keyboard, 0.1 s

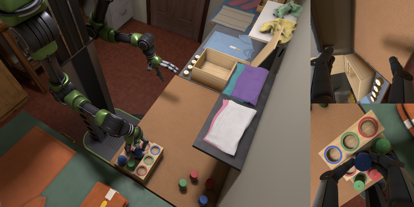R -90 988 429, 14 95 -28, -89 0 -45, 30, tips 0 -24 145, 12 23 146, -12 24 147. L 76 908 868, 72 54 -43, -47 84 28, 126, tips 0 75 145, 12 -75 147, -12 -74 147. Base. Camera 1909, 0 81 59, 100 1 0

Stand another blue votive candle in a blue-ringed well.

R> a1 f1 q1 x15
